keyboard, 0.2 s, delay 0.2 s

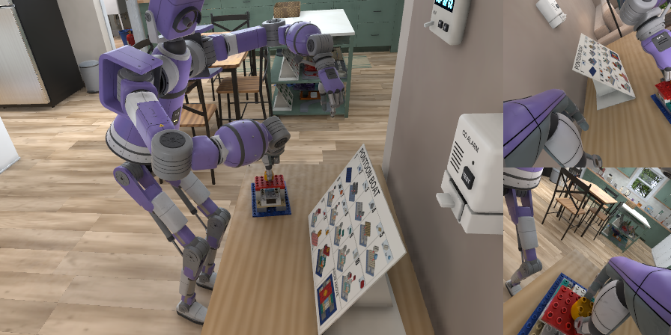R 11 634 992, -1 100 0, -1 0 100, 15, tips 15 25 124, 16 67 125, 7 45 63, -10 43 56. L 226 497 1150, 1 100 0, -29 0 96, 26, tips 15 -18 124, 15 -75 125, 7 -44 74, -10 -40 66. Base. Camera 761, -4 52 85, 100 7 0

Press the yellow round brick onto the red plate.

R> f2 x15
